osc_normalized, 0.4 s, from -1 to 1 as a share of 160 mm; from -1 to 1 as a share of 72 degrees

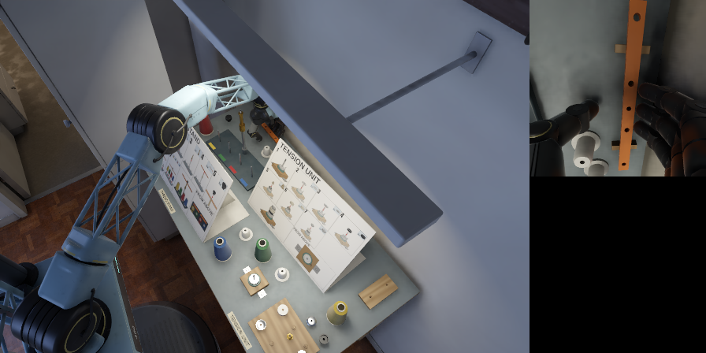R 836 505 849, 11 1 -99, 99 11 11, 51, tips 0 -39 176, 30 36 178, 0 36 178, -30 36 178. Base. Camera 419 -375 1982, 23 51 -83, 90 -44 -2

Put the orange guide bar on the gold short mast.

[0.003, 0.005, -0.008, -0.002, 0.009, 0.000, 0.48, 0.000, 0.023, 0.000, 0.000, -0.022, 0.000, 0.000, -0.026, 0.000, 0.000, -0.033, 0.000, 0.000, 0.000, 0.000]
